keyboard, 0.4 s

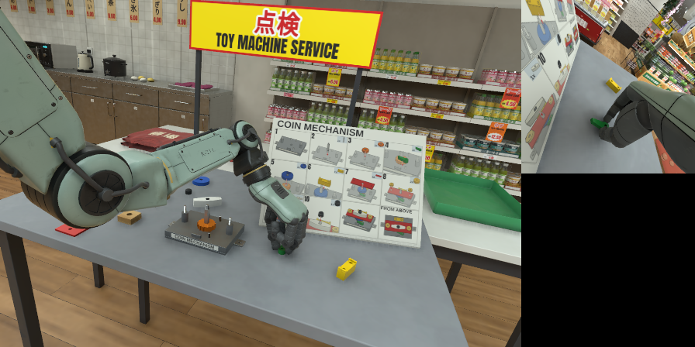R 93 399 603, 3 100 -1, 86 -3 -50, 3, tips 19 40 149, 21 72 150, 8 52 86, -13 48 76. Base. Camera 419, 4 35 93, 99 -10 0

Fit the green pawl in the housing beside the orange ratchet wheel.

> a3 r7 s2 q3 x2 middle 0 0 -6 ring 0 1 -4
